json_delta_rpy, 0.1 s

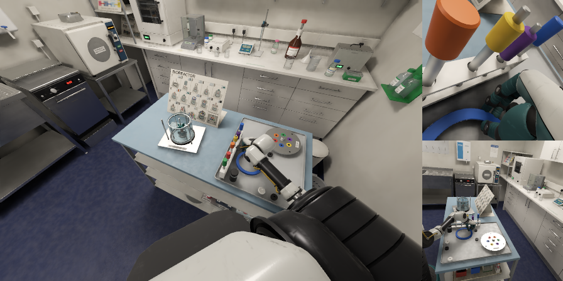R 405 -416 20, -1 0 -100, 96 -30 -1, 7, tips 14 35 125, 24 57 126, 5 58 125, -10 41 58, -21 41 53. Base. Head -25 50. Camera 60 -38 688, 58 -27 -77, -42 -91 0

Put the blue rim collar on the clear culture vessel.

{"arm": {"position": {"x": 0.0, "y": -0.1, "z": 12.8}, "grip": 0.00}}
